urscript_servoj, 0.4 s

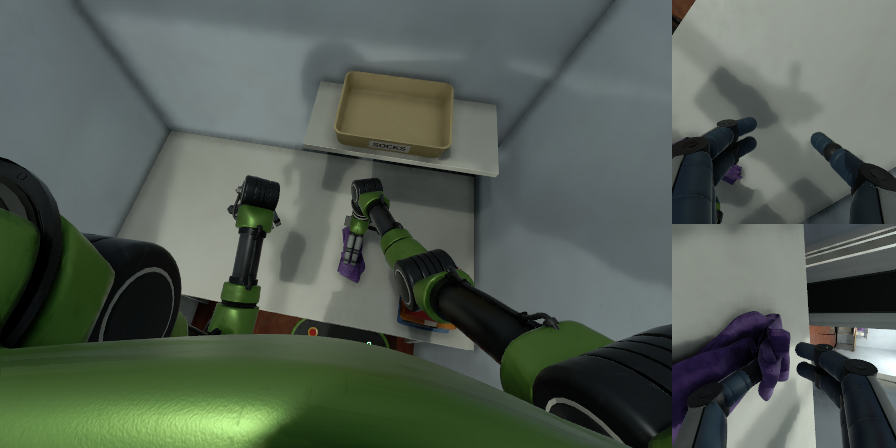R joints -27 24 43 9 -82 -151, 367 16 52, -84 7 -54, -54 4 84, 25, tips 0 -21 145, 12 20 147, -12 20 147. L joints 3 -14 117 -26 -72 -139, 422 283 171, 0 0 -100, 74 67 0, 56, tips 0 37 146, 12 -36 147, -12 -36 147. Torso joints 765. Base. Camera 91 12 967, 39 7 -92, 19 -98 0
servoj([-0.4784, 0.4177, 0.7592, 0.1583, -1.4302, -2.6296]) # right
rq_move(205) # right
set_thumb([0.000, -0.021, 0.145]) # right
set_index([0.012, 0.020, 0.147]) # right
set_middle([-0.012, 0.020, 0.147]) # right
servoj([0.0472, -0.2451, 2.0461, -0.4454, -1.2550, -2.4338]) # left
rq_move(141) # left
set_thumb([0.000, 0.037, 0.146]) # left
set_index([0.012, -0.036, 0.147]) # left
set_middle([-0.012, -0.036, 0.147]) # left
set_torso([0.765])
set_base([0.000, 0.000, 0.0000])

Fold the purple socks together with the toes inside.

servoj([-0.4800, 0.4029, 0.7994, 0.1589, -1.4556, -2.6241]) # right
rq_move(206) # right
set_index([0.012, 0.021, 0.147]) # right
set_middle([-0.012, 0.021, 0.147]) # right
rq_move(142) # left
set_thumb([0.000, 0.038, 0.146]) # left
set_base([0.000, 0.000, -0.0001])
